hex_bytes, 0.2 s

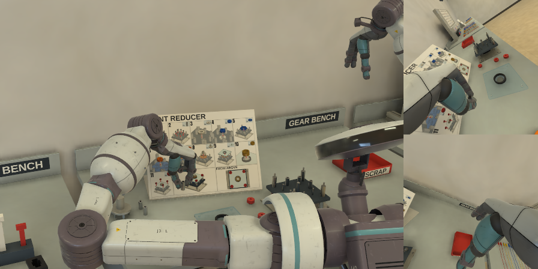R 550 500 1775, 0 100 0, -14 0 99, 119, tips 21 -13 152, 30 130 154, 6 130 155. L -47 835 1549, 3 100 3, -80 5 -60, 0, tips 22 -44 153, 24 -74 154, 9 -55 82. Base. Camera 959, 1 39 92, 100 -2 0

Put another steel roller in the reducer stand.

80080080080080080000080080080080080080080080080092B5817A7802818848FFF800800800800800800800800800800800800
